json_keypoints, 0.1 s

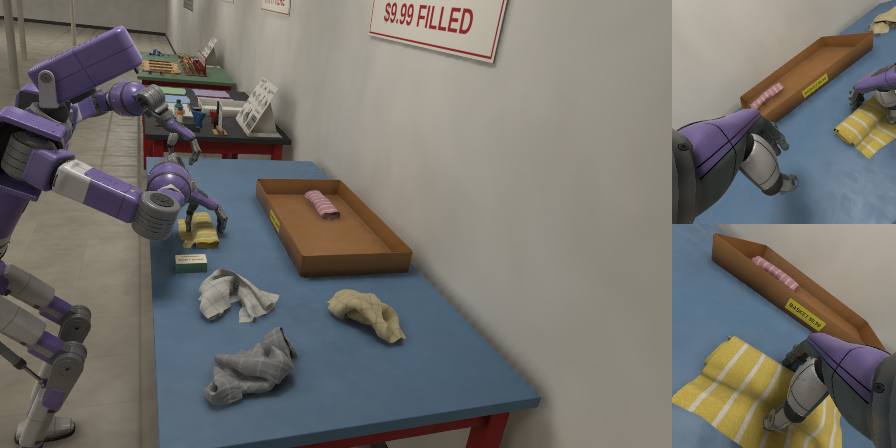R 507 7 21, 0 3 -100, 100 3 0, 77, tips 15 1 125, 21 93 126, 4 93 125, -12 94 122. L 456 245 163, -1 -7 -100, -99 14 0, 39, tips 15 -20 124, 21 -74 125, 4 -74 125, -13 -74 122. Base. Camera 329 -1541 694, 34 86 -37, 94 -32 12
{"right": {"points": [507.3, 3.2, 140.7, 458.2, 5.8, 20.9, 555.6, 8.7, 20.7], "thumb": [15.1, 0.8, 124.6], "index": [20.9, 92.9, 125.6], "middle": [3.8, 93.5, 125.4], "ring": [-12.3, 93.7, 121.7]}, "left": {"points": [457.3, 253.6, 282.4, 426.6, 249.6, 162.7, 485.1, 241.3, 162.6], "thumb": [14.6, -20.2, 124.0], "index": [21.2, -74.3, 125.0], "middle": [3.6, -74.4, 125.0], "ring": [-13.0, -74.2, 121.6]}, "base": [0.0, 0.0, 0.000]}

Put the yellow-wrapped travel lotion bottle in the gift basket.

{"right": {"points": [507.3, 3.2, 140.9, 461.6, 5.8, 21.1, 552.2, 8.5, 20.9], "thumb": [15.1, 7.8, 125.6], "index": [20.9, 89.9, 126.6], "middle": [3.8, 91.5, 125.4], "ring": [-12.3, 91.7, 121.7]}, "left": {"points": [457.2, 253.3, 282.3, 426.5, 249.4, 162.6, 485.0, 241.1, 162.5], "thumb": [14.7, -20.0, 124.0], "index": [21.2, -73.5, 125.0], "middle": [3.7, -73.6, 124.9], "ring": [-13.0, -73.4, 121.6]}, "base": [0.2, 0.1, 0.000]}
